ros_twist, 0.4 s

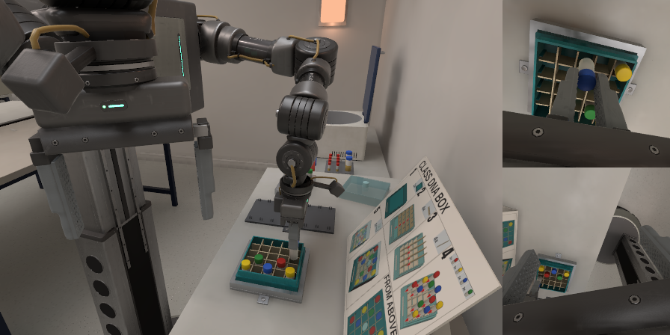R 380 -400 1240, 0 0 -100, -84 -55 0, 110. L 448 -29 962, 0 0 -100, 8 -100 0, 19. Base. Camera 567 -594 1391, -33 86 -39, 94 35 -3

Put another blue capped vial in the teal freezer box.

right_twist: {linear: {x: 0.000, y: 0.000, z: 0.000}, angular: {x: 0.00, y: 0.00, z: 0.00}}
right_gripper: {position: 0.110}
left_twist: {linear: {x: 0.001, y: 0.000, z: -0.077}, angular: {x: 0.00, y: 0.00, z: 0.00}}
left_gripper: {position: 0.013}
cmd_vel: {linear: {x: 0.000, y: 0.000}, angular: {z: 0.000}}
